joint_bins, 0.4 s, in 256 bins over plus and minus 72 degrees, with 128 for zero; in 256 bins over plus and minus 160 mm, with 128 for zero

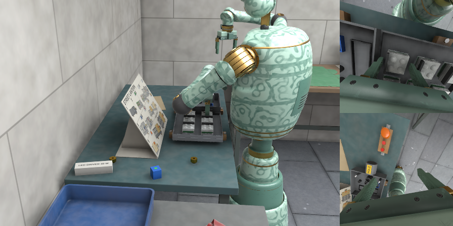R joints 126 71 -112 105 -117 116 -156, 419 -398 309, 1 0 -100, -50 -87 -1, 110. L joints 50 17 -75 118 103 -137 -9, 299 23 82, 0 0 -100, -50 87 0, 70. Torso joints 400. Base. Camera -518 1526 792, 53 -75 -39, -82 -57 0

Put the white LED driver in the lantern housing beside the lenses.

128 128 128 128 128 128 128 255 145 131 126 135 147 128 139 162 128 128 128 128
